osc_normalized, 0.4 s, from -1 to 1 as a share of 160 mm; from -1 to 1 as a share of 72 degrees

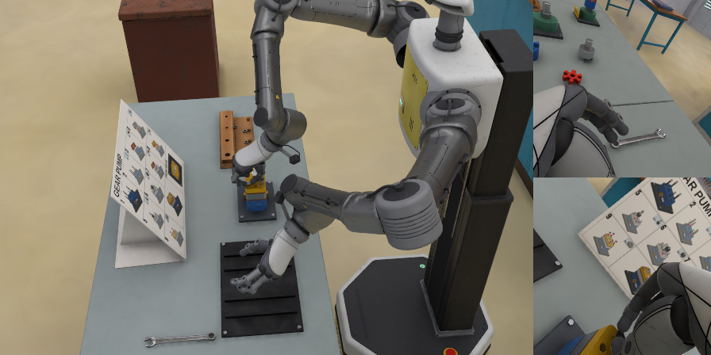R 568 40 114, 6 -21 -98, 98 21 2, 0, tips 18 39 123, 19 64 125, 7 46 80, -11 43 71. L 596 382 157, 76 -27 -59, -18 -96 21, 68, tips 12 -9 134, 26 -93 135, 7 -93 135, -11 -44 71. Base. Camera 555 1336 1279, -2 -75 -66, -100 6 -3

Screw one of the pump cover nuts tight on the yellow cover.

[-0.003, 0.005, -0.006, -0.007, -0.002, -0.371, 1.00, -0.001, 0.024, -0.011, 0.005, -0.028, -0.016, 0.000, -0.001, -0.020, 0.000, 0.006, -0.013, 0.000, 0.002, -0.001, 0.000, 0.000, 0.000, -0.31, 0.000, 0.000, 0.000, 0.000, 0.000, 0.000, 0.000, 0.000, 0.000, 0.000, 0.000, 0.000, 0.000, 0.000, 0.000]
